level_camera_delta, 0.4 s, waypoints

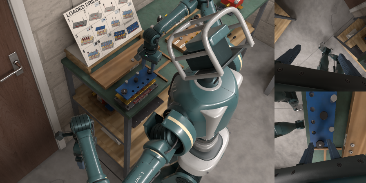R 100 1144 1033, 0 100 -1, -86 0 51, 38. L -154 1100 544, 0 100 0, 19 0 98, 110. Base. Camera 1286, 3 79 61, 100 -4 0

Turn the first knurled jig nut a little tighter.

R439484436500446500504 L500500500 B500500500
